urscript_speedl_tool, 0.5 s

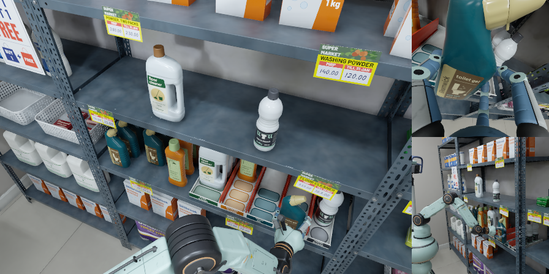R 321 926 549, 53 26 81, 84 0 -54, 73, tips 0 -77 146, 18 21 149, -18 22 148. Base. Camera 1071, 0 69 72, 100 0 0

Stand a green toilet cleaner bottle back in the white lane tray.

speedl(in_tool([0.048, 0.002, 0.148, -0.04, 0.01, 0.01]), a=5)
rq_move(150)
set_thumb([0.000, 0.000, 0.000])
set_index([0.000, 0.000, 0.000])
set_middle([0.000, 0.000, 0.000])
set_base([0.000, 0.000, 0.000])
